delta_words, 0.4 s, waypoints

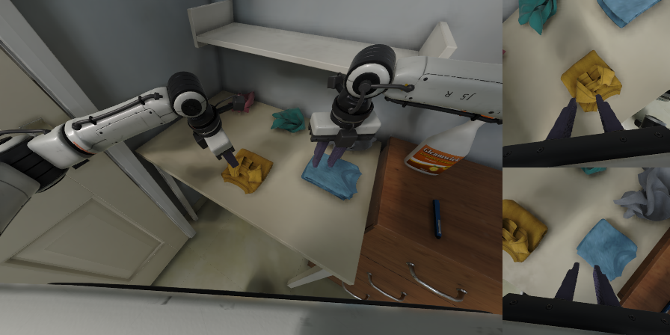R 209 371 316, 8 99 12, 100 -7 -4, 32. L -66 402 361, 19 95 26, 48 14 -87, 44. Base. Head 3 52. Camera 1308, 0 78 62, 100 0 0

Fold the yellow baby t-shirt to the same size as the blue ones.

R right 0 L right 23 down 2 away 26 tipnear 3 cw 23 tipleft 9 B500500500 E500500
